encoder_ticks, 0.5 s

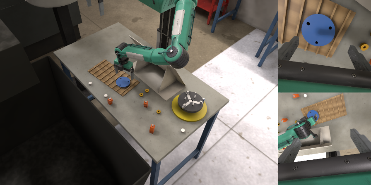R joints 90 16 -69 102 -85 111 -93, 502 4 1400, 0 0 -100, 0 -100 0, 110. L joints 59 36 -101 108 56 -71 98, 439 133 960, -1 0 -100, -33 95 0, 110. Torso joints 911. Base. Camera 1043 1001 2023, -42 -50 -76, -76 65 -1
3073,2227,1264,3212,1077,3308,995,110,2725,2463,897,3274,2687,1235,3169,110,911,0,0,2048

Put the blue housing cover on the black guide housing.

3072,2227,1265,3213,1077,3308,995,110,2693,2415,893,3209,2666,1257,3158,110,911,0,0,2048
